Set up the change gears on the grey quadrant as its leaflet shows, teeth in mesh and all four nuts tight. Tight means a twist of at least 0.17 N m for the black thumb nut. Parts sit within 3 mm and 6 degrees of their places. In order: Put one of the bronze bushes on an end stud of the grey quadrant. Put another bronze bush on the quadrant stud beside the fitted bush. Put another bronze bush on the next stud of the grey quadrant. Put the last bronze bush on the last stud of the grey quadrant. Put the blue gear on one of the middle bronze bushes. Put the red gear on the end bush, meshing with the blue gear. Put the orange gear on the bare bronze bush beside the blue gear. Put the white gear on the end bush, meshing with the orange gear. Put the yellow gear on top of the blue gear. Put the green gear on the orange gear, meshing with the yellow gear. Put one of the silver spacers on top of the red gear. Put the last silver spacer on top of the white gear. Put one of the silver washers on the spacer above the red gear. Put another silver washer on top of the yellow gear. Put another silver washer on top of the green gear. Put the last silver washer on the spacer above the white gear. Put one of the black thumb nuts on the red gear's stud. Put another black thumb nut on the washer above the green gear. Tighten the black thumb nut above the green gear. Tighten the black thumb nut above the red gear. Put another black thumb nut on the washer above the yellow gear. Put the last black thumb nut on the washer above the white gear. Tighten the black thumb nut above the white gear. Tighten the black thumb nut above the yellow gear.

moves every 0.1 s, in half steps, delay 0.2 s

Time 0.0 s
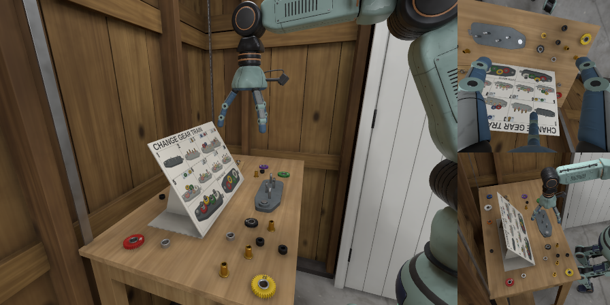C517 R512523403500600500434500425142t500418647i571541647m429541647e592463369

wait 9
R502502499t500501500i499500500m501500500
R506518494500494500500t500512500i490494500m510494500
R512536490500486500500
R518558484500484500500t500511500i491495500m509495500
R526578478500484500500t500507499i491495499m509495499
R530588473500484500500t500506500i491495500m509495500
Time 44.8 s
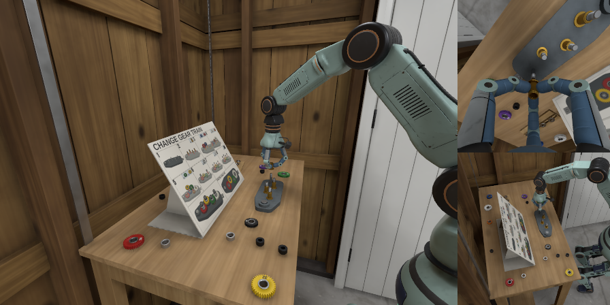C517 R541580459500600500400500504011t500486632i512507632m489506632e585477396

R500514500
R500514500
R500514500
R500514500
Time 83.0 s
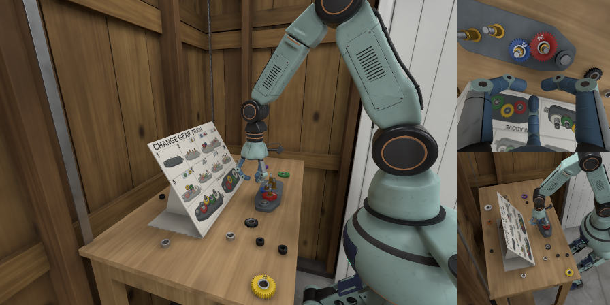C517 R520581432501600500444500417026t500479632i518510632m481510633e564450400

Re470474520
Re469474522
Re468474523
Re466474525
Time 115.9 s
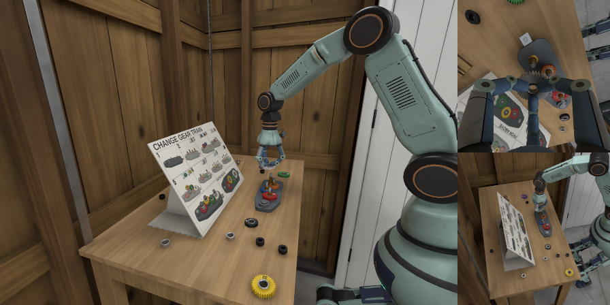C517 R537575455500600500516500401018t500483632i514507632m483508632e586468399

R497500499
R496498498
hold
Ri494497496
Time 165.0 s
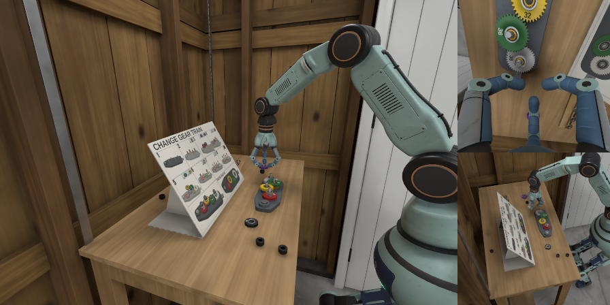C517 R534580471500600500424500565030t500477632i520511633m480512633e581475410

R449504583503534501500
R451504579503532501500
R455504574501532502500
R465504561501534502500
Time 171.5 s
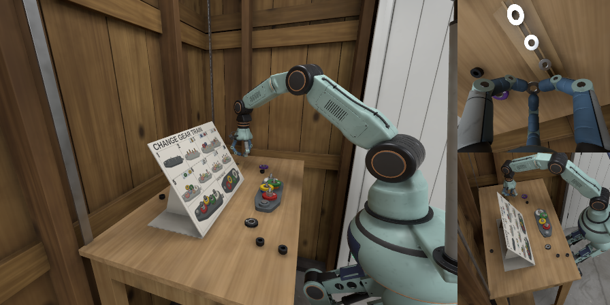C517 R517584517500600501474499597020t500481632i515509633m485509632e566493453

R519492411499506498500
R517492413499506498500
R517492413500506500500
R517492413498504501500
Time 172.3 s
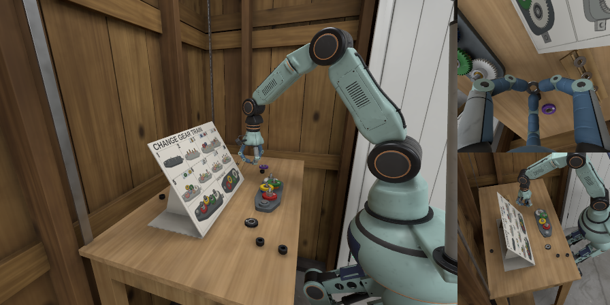C517 R524581479500600501482499598020t500481633i515508633m485508632e576471429

R516492411497506499500
R517492413
R515492414500504500500
R516492411498506501500
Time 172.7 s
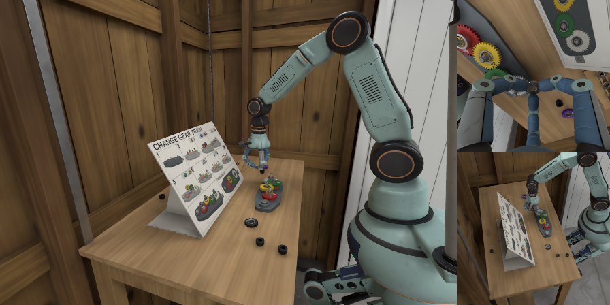C517 R528579458500600501487499599020t500481633i515508633m485508632e584464417

R517492413497506499500
R518492417497506499500
R514492419497506499500
R513494432499506498500
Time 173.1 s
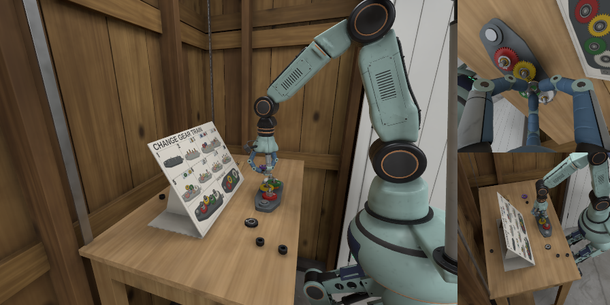C517 R531578441500600501491499600020t500481633i515508633m485508632e591461411

R509496451
R504498469498504501500
hold
R501500497
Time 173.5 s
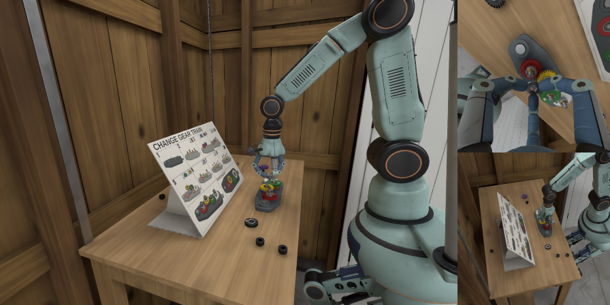C517 R533577427500600501495499600020t500481633i515508633m485508632e598458407

hold
hold
hold
R499508503
R499518503m508494495
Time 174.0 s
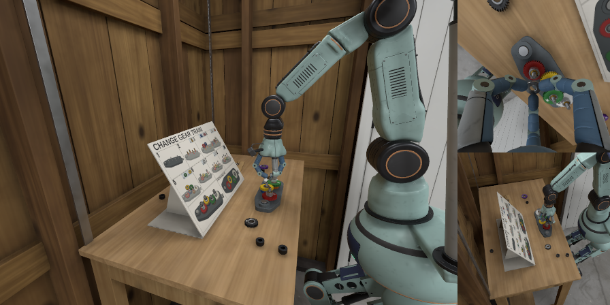C517 R533577427500600500495500600020t500481633i515508633m485508632e598458406

R498526501
R500530500
R500526500
R500518500
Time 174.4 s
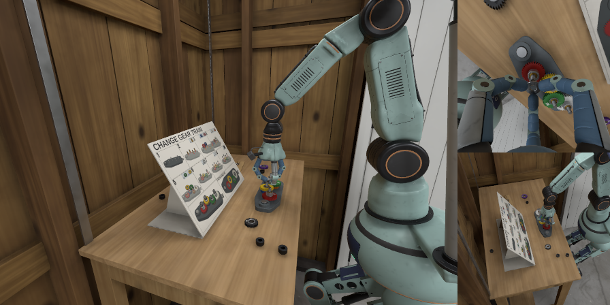C517 R533582427500600500495500600020t500481633i515508633m485508633e594459408

R502512499t500507496i492494494
R500510500
R500510500i493494495
R500512500
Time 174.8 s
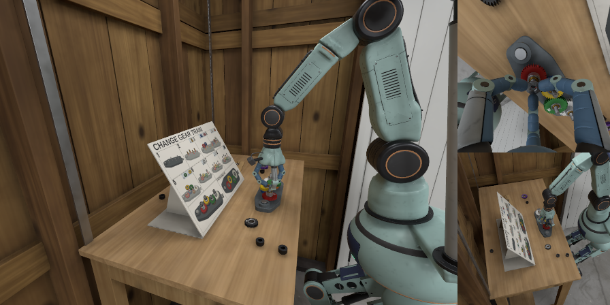C517 R533585427500600500495500600020t500481633i515508633m485508633e592460408

R500514500m507495495
R500514500
R500514500
R500512500
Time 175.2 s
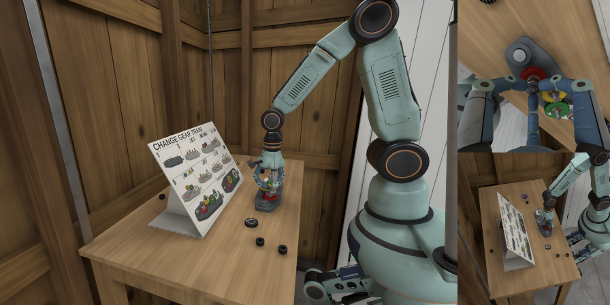C517 R533588427500600500495500600020t500481633i515508633m485508633e590461409

hold
hold
hold
Rt500504498i495497497m505496497
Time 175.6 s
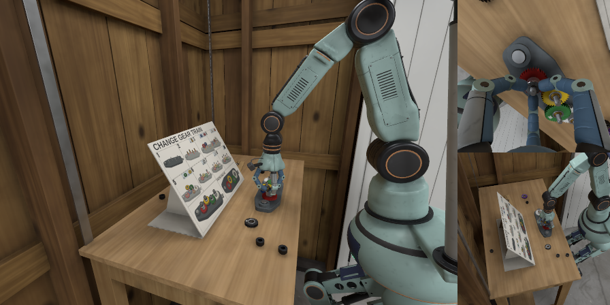C517 R533589427500600500495500600020t500481633i515508633m485508633e588461409

Rt500501499i499499499m501499499
Rt500498500i501501500m499501500
Rt500496500i503502500m497502500
Rt500494500i505503500m495503500
Rt500497500i505503500
Ri503502500m497502500
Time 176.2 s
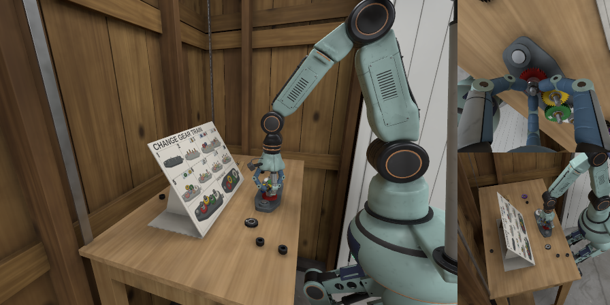C517 R533590427500600500495500600024t500478633i517509633m483509633e588461409

hold
hold
R500498500m500501500
R500490500500502500500
R501472502500510500500
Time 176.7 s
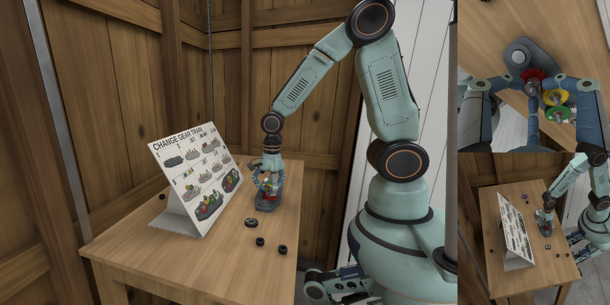C517 R533589427500600500495500600031t500476633i520511633m480511633e588461409

R500456514500518500500
R496452548500520500500
R492460579499520498500
R491476599499522498500
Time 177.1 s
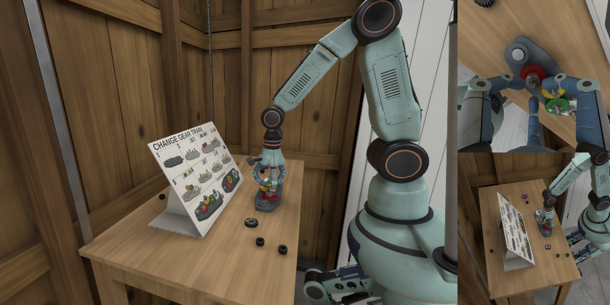C517 R533583430499600500504500600031t500476633i521511633m480512633e593460408

R490488609502522499500
R489496612502520499500
R487500611502520499500
R482500612503520501500
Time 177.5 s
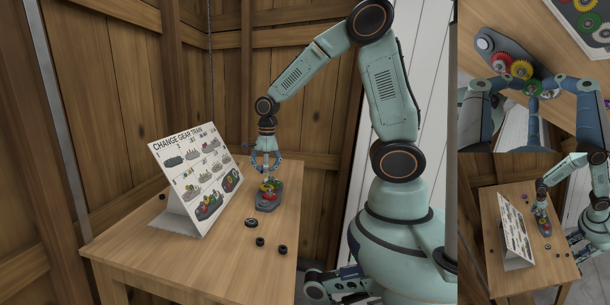C517 R532578451500600499520501598031t500476633i521511633m480512633e588462414

R477500608503520501500
R470502608502522499500
R464502607502520499500
R459502606503520501500
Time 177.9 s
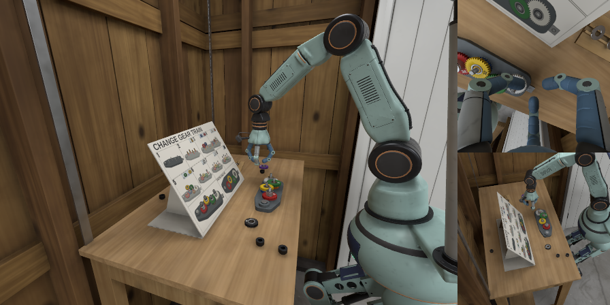C517 R528578475500600499535501594031t500476633i521511633m480512633e579469426

R454502602503520501500
R451502601503522501500
R448504600503522501500
R448508596501520502500
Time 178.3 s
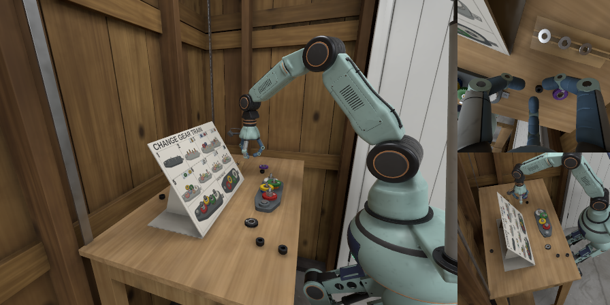C517 R519578498501600499549500587031t500476633i521511633m480512633e570480440

R454516583501520502500
R468524561503520501500
R480524535503518501500
R490514514
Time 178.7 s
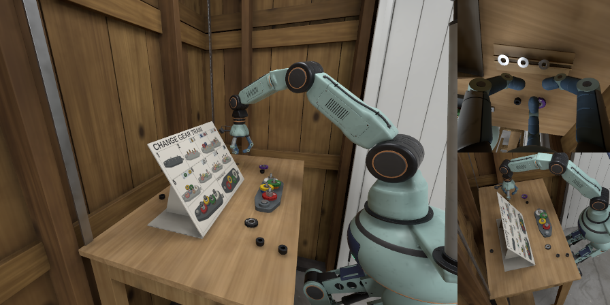C517 R509580517500600499562500578031t500476633i521511633m480512633e562497454

R497506502
hold
R500500500500500500500
R500500500
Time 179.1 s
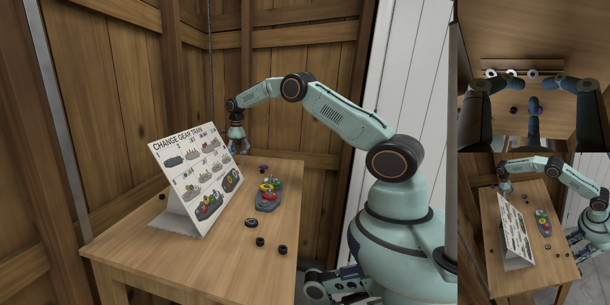C517 R507583520500600500567500574031t500476633i521511633m480512633e561499455

hold
hold
R503520501
R504540499
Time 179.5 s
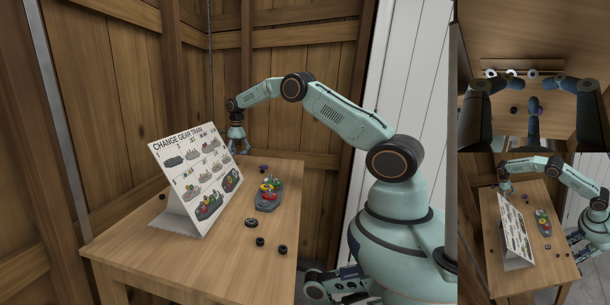C517 R507583520500600500567500574031t500476633i521511633m480512633e561499455

R504554499
R504558499
R503546501
R500530500
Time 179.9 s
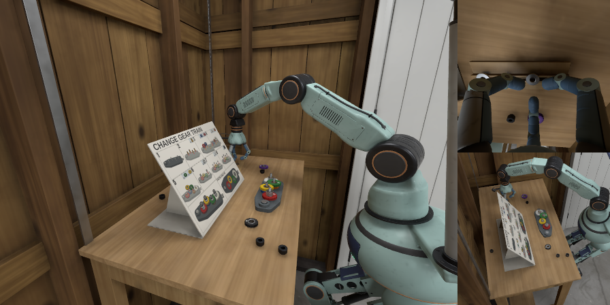C517 R508592520500600500567500574031t500476633i521511633m480512633e561501456

R500514500
hold
hold
Rt500505500i496498500m504497500
hold
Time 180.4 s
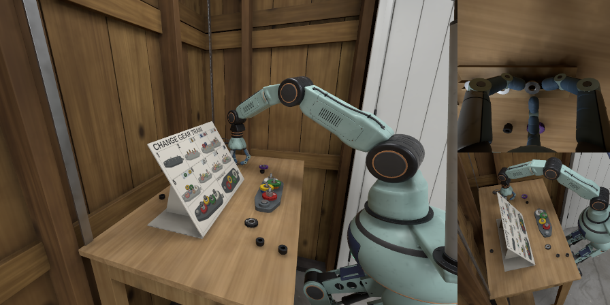C517 R508597520500600500567500574031t500476632i520512632m480512633e560503457

Rm504497500
Rt500503501i496498501m504498500
Rt500503501
Rt500501499i496498498m505498497
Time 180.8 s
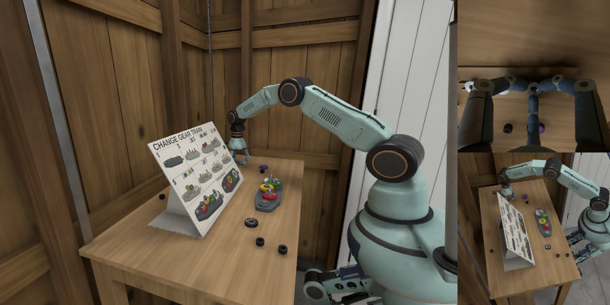C517 R508597520500600500567500574022t500481632i517510632m483509633e560503457

Rt500501498
hold
hold
Rm503498498
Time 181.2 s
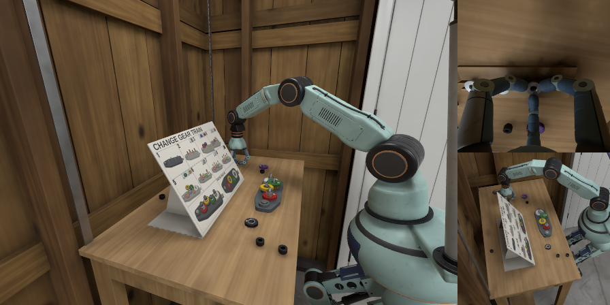C517 R508597520500600500567500574021t500481632i516509632m485508632e560503457

hold
R500498500
R500490500i497498498
R502478496i497498498
R505464492t500502499i496497498m504498498
R513456480t500503498i495497497
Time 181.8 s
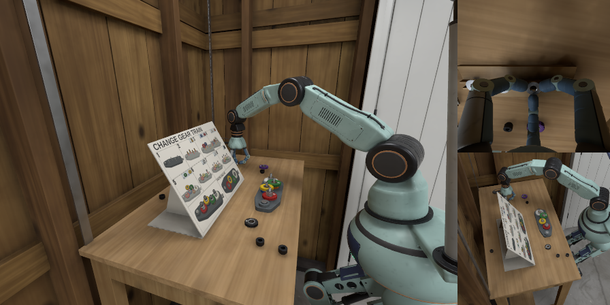C517 R508596520500600500567500574021t500481632i516509632m485508632e560503457

R525458458t500504498m505497497
R536464438i494496496m506497497
R541474431t500505497i493495495m507497496
R543482427m507496496
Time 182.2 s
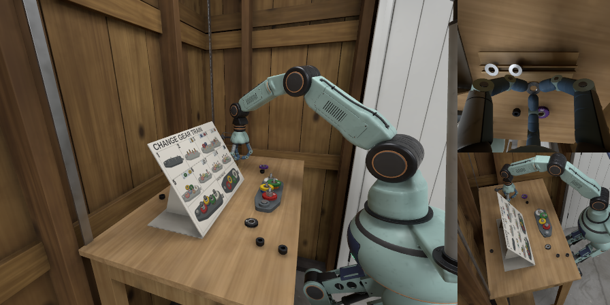C517 R513586511500600500567500574020t500481632i516509632m485508632e565490449

R545488426t500506496i492495494m508496495
R541490423i491494494m508495495
R537490421t500507496i490494493m509495494
R531490420
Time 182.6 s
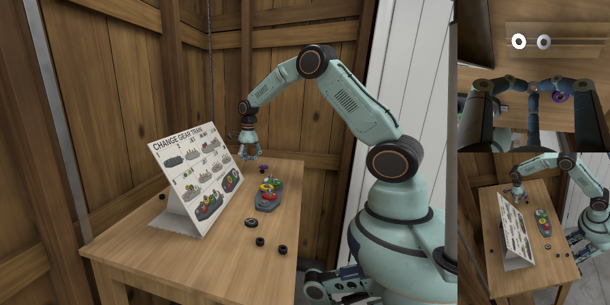C517 R522583495500600501567500574020t500481632i516509632m485508632e572477437

R528490418t500508495i489493492m510494493
R523490418t500509495m511494493
R520490418
R516490415
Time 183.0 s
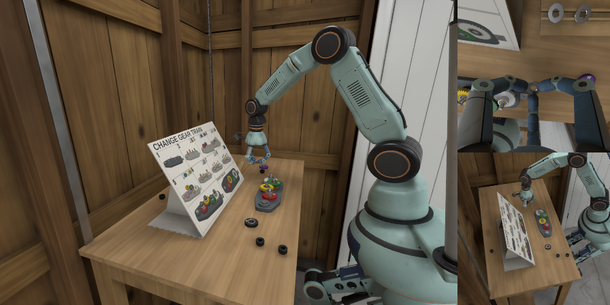C517 R528581477500600501567499574020t500481632i516509632m485508632e579469426

R514490415
R514490415
R511490414
R508492416t500508494i490493492m510494493
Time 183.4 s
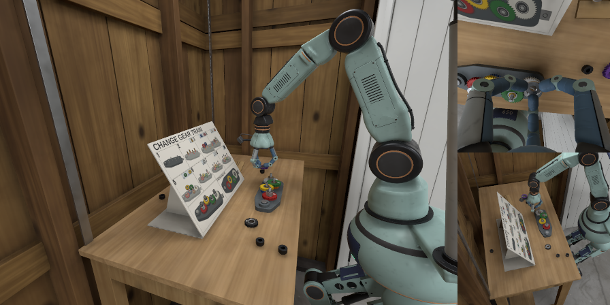C517 R531579461500600501567499574020t500481632i516509632m485508632e584464418

R507492424t500508495i490493493
R505494435m509494494
R503494450
R502496470
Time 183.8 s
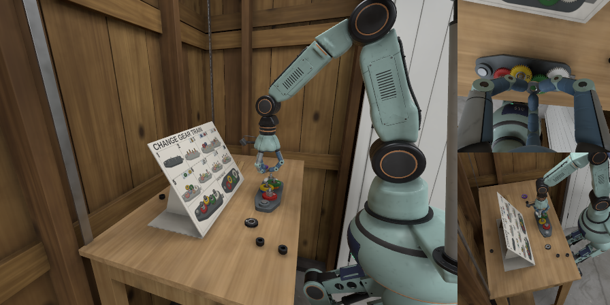C517 R533577444500600501567499574020t500481632i516509632m485508632e592460411

hold
R499500498
R500500500
hold
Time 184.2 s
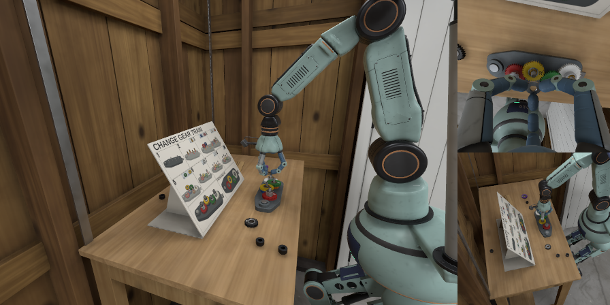C517 R533577438500600500567500574020t500481632i516509632m485508632e594459408

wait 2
R498510501
R497520502i491492494m509495494
R497526502
R498528501
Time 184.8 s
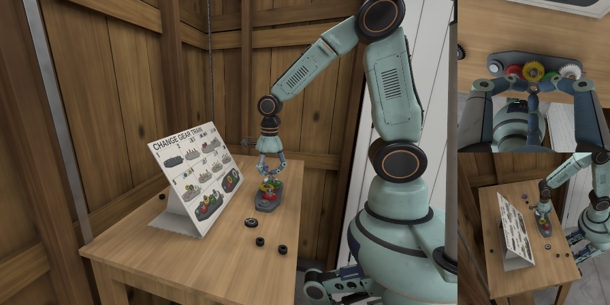C517 R533577438500600500567500574020t500481632i516509632m485508632e594459409

R500524500
R500518500
R500514500
R500512500t500507495i491493493m508495495
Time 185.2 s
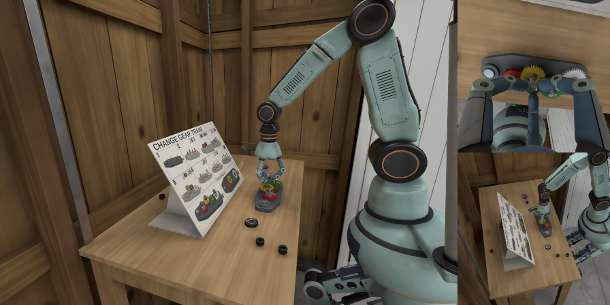C517 R533584439500600500567500574020t500481632i516509632m485508632e589461411

R500510500
R500512500m507495495
R500514500
R499514498
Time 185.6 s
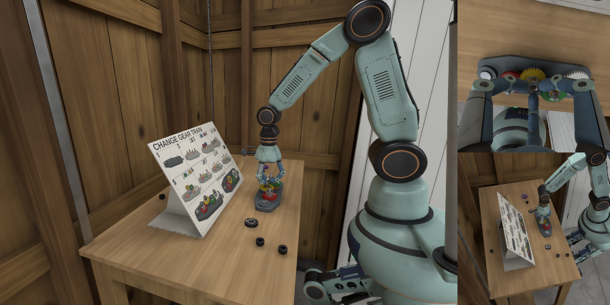C517 R533586439500600500567500574020t500481632i516508632m485508632e588461411

R499514498
R500512500
hold
hold
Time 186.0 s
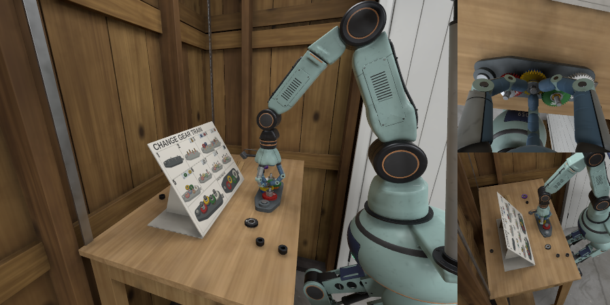C517 R533589439500600500567500574020t500481632i516508632m485508632e586463413

hold
Rt500506496i493494495m506496496
Rt500502499i498498499m502499499
Rt500499500i501501500m499501500
Rt500497500i503502500m497502500
Rt500495500i504502500m496502500
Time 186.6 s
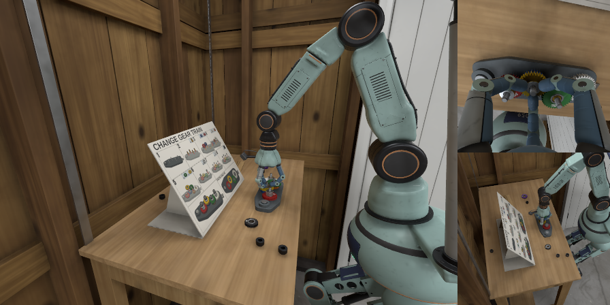C517 R533590439500600500567500574020t500481632i516508632m485508632e586463413

Rt500497500i503502500m495503500
hold
Ri501501500m498502500
hold
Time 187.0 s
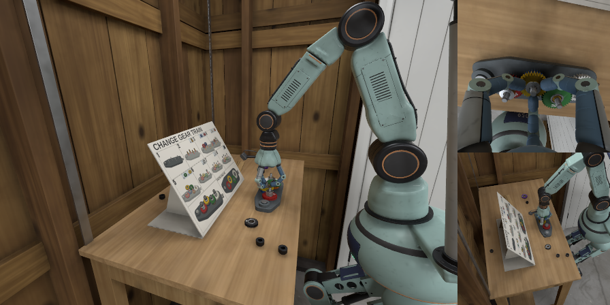C517 R533590439500600500567500574029t500477632i519510632m481510632e586463413

R500498500
R500492500500502500500
R500478500500512500500
R500462507500524500500
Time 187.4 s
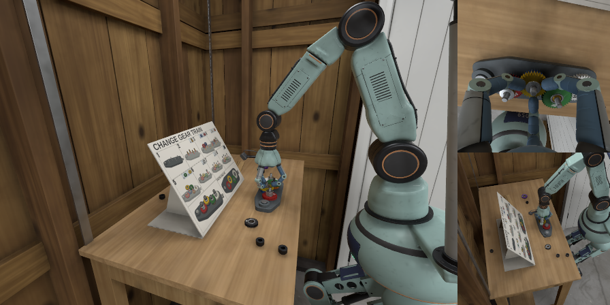C517 R533589439500600500567500574030t500477632i520511632m480511632e586462412

R504454536500530500500
R508454567500532500500
R510468592500532500500
R510484603500530500500
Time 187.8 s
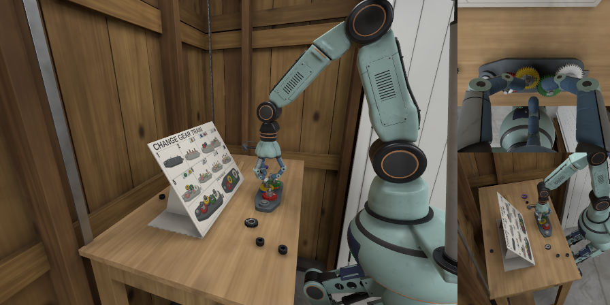C517 R534580446500600500581500559030t500477632i520511632m480511632e590461411

R505496607500530500500
R498500606502532499500
R485502605502532499500
R471502602502530499500
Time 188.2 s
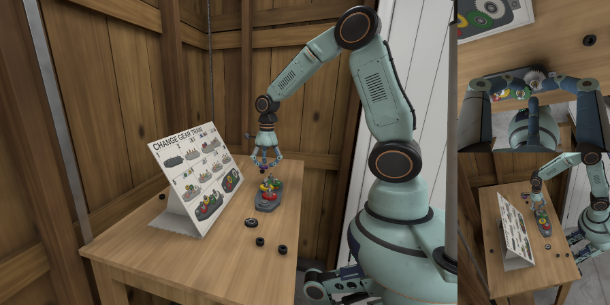C517 R535578469500600499593501538030t500477632i520511632m480511632e585464419

R454502594502530499500
R439502590502530499500
R426502581503530501500
R423502572501530502500
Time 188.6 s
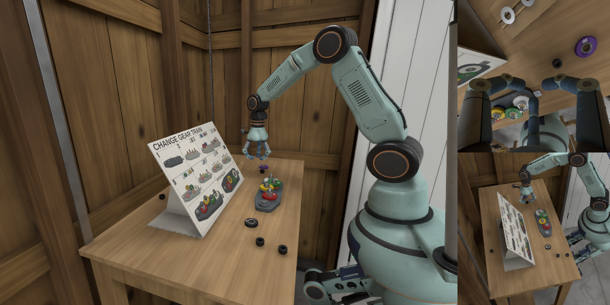C517 R526578490500600499599500516030t500477632i520511632m480511632e576473433

R419506567501532502500
R425514561503530501500
R445522543503530501500
R468526523501528502500
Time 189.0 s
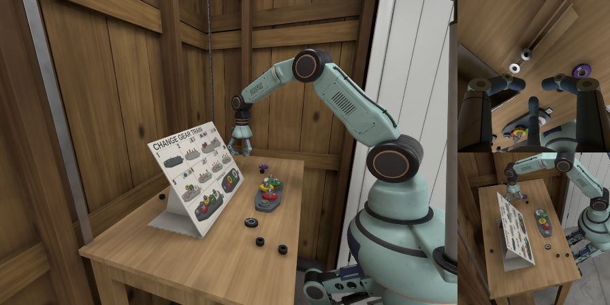C517 R509579505500600499600499493030t500477632i520511632m480511632e565487445

R485518510501518502500
hold
hold
hold
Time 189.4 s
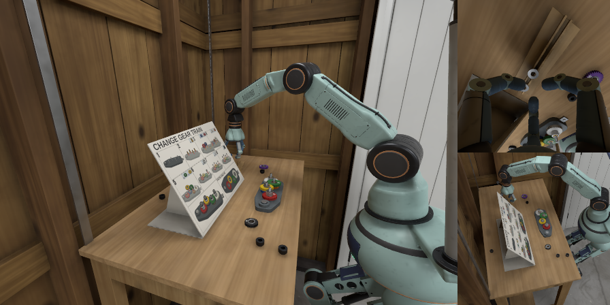C517 R505583508500600500598500479030t500477632i520511632m480511632e562492448

hold
R500520500
R501544497
R501558497
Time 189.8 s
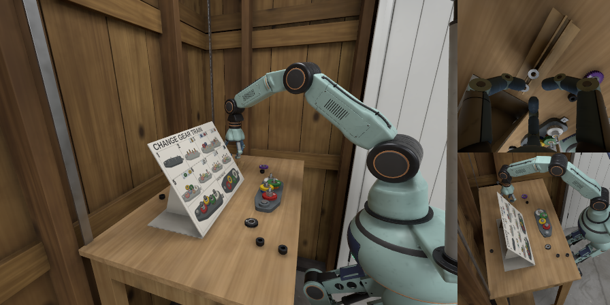C517 R505584508500600500598500479030t500477632i520511632m480511632e561492448

R501560497
R502548499
R500530500
R502514499
